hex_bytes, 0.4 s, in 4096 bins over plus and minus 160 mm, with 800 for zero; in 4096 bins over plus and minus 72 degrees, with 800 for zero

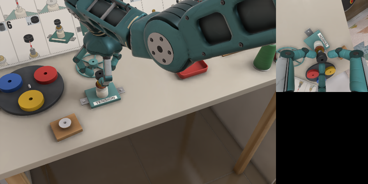R -98 570 563, -14 97 -17, -62 -23 -75, 33, tips 0 -25 135, 22 13 136, -21 12 136. Camera 648, 1 74 67, 100 -1 0

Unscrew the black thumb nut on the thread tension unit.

7EE7EE8048046C2D84C398007EF80C800800800800800800
